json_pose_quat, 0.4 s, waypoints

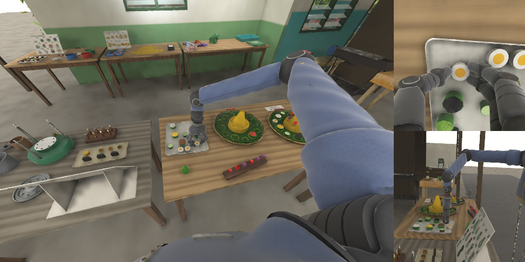R 717 -162 813, -1 0 -100, 9 100 0, 29, tips 0 -27 176, 15 25 178, -15 26 178. Base. Camera 132 -21 1557, 68 -16 -72, -23 -97 0
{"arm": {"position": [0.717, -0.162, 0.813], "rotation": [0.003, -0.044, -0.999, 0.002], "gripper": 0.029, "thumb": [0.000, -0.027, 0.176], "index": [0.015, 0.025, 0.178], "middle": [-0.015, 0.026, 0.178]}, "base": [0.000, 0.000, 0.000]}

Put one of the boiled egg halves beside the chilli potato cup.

{"arm": {"position": [0.713, -0.193, 0.853], "gripper": 0.013, "thumb": [0.000, -0.014, 0.172], "index": [0.015, 0.016, 0.175], "middle": [-0.015, 0.015, 0.175]}}
